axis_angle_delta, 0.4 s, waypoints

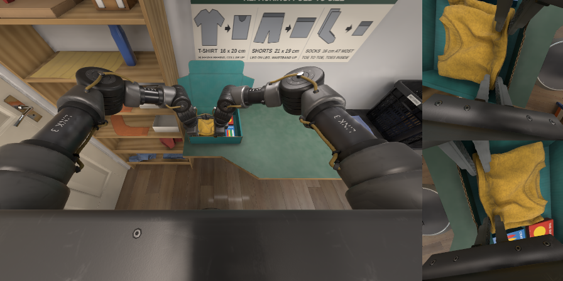R 585 -26 66, 17 14 -98, 99 0 17, 12. L 585 80 66, 17 -14 -98, -99 0 -17, 14. Base. Head 0 57. Camera 120 0 713, 54 0 -84, 0 -100 0

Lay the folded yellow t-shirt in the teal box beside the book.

right position: 0.2 0.0 0.7; rotation: 0.17 0.97 -0.19 0.2; gripper: 1.9
left position: 0.2 0.0 0.7; rotation: -0.03 0.97 0.24 0.1; gripper: 1.9
